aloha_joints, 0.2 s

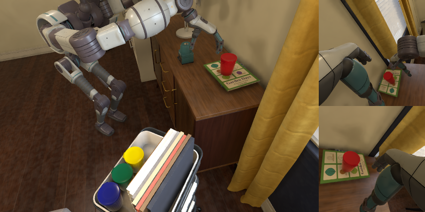R joints 138 19 -85 76 73 -74 45, 917 68 236, -1 1 -100, 97 25 0, 112, tips 21 -8 153, 30 125 154, 6 124 154. L joints 145 44 -56 106 69 -104 52, 714 180 516, 26 0 -97, -97 0 -26, 119, tips 22 14 152, 30 -130 154, 6 -130 154. Torso joints 271. Camera 1248 -816 763, -42 57 -71, 84 53 -8
[2.531, 0.766, -0.983, 1.848, 1.207, -1.818, 0.912, 1.00, 0.022, 0.014, 0.152, 0.030, -0.130, 0.154, 0.006, -0.130, 0.154, 2.405, 0.332, -1.484, 1.333, 1.275, -1.290, 0.793, 0.94, 0.021, -0.008, 0.153, 0.030, 0.125, 0.154, 0.006, 0.124, 0.154, 0.271]

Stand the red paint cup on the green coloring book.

done
